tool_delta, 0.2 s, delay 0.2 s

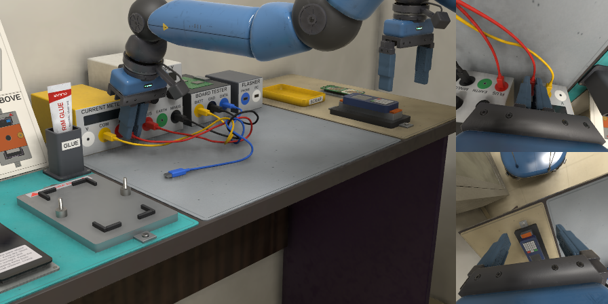R 351 298 1269, 0 100 0, -83 0 -56, 94. L -181 357 1142, -24 94 25, -72 1 -69, 11. Base. Camera 400, 0 33 94, 100 0 0

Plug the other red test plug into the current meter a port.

R499500501500500500500 L480500507500499500489 B500500500
